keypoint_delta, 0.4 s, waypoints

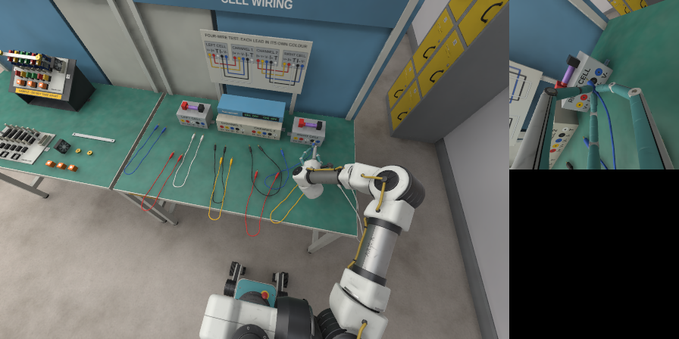R 294 919 622, 22 37 90, -8 93 -36, 7, tips 0 -9 199, 9 5 199, -9 4 199. Base. Camera 990, 0 88 48, 100 0 0

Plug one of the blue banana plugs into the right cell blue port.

R470457474499504500496521489t500495501i504502501m496503501
